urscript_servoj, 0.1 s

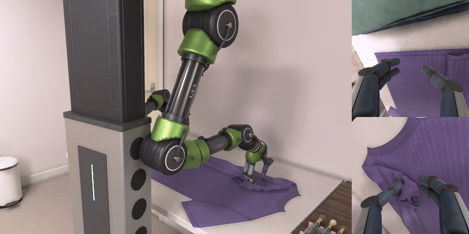R joints 12 -33 126 -12 -39 -160, 371 -294 82, 26 -4 -96, -87 42 -26, 33, tips 0 -26 146, 12 24 147, -12 24 147. L joints 7 2 104 14 -90 154, 456 248 86, -33 5 -94, 86 -39 -32, 44, tips 0 31 146, 12 -29 147, -12 -30 147. Torso joints 671. Base. Camera -679 -652 590, 79 57 -25, 59 -81 1
servoj([0.2066, -0.5713, 2.1988, -0.2147, -0.6834, -2.7865]) # right
rq_move(188) # right
set_thumb([0.000, -0.026, 0.146]) # right
set_index([0.012, 0.024, 0.147]) # right
set_middle([-0.012, 0.024, 0.147]) # right
servoj([0.1140, 0.0368, 1.8187, 0.2516, -1.5700, 2.6803]) # left
rq_move(167) # left
set_thumb([0.000, 0.031, 0.146]) # left
set_index([0.012, -0.029, 0.147]) # left
set_middle([-0.012, -0.030, 0.147]) # left
set_torso([0.671])
set_base([0.000, 0.000, 0.0000])

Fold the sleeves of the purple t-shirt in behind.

servoj([0.2178, -0.5568, 2.2585, -0.1927, -0.8146, -2.8169]) # right
rq_move(189) # right
set_thumb([0.000, -0.025, 0.146]) # right
set_middle([-0.012, -0.029, 0.147]) # left
set_base([0.000, 0.000, -0.0002])
